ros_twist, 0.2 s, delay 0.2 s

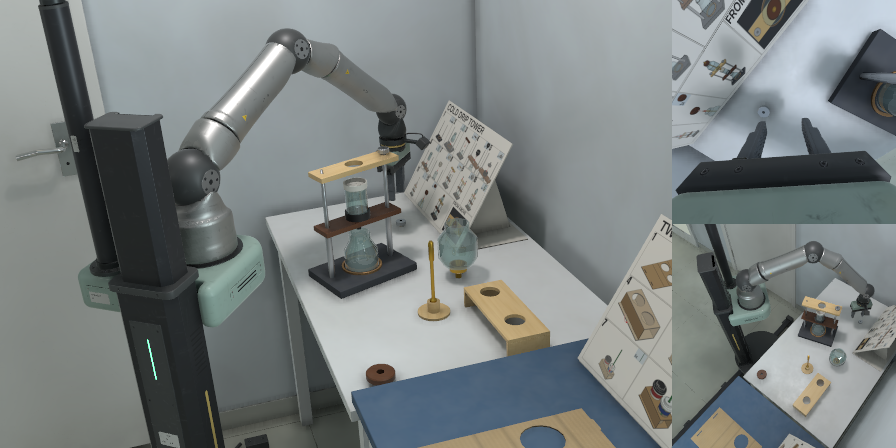R 637 -203 121, 0 1 -100, -100 6 0, 50. Base. Camera -1237 -926 954, 82 40 -41, 40 -91 -9

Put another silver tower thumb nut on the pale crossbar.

twist: {linear: {x: 0.086, y: 0.019, z: -0.128}, angular: {x: 0.00, y: 0.00, z: 1.06}}
gripper: {position: 0.050}
cmd_vel: {linear: {x: 0.000, y: 0.000}, angular: {z: 0.00}}
